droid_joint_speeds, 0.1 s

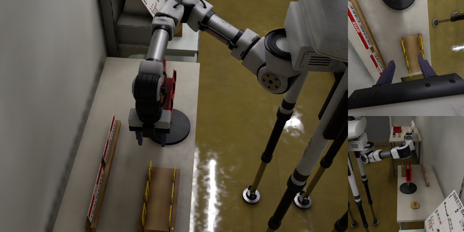R joints 34 106 -84 119 -72 87 -4, 606 190 978, -1 0 -100, -100 2 1, 56. Torso joints 624. Base. Camera 507 808 1845, 4 -64 -77, -100 -6 1

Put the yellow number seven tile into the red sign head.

[-0.60, -0.18, -0.35, -0.32, -0.29, -0.14, 0.22, 0.49, 0.004, 0.000, 0.000, 0.00]
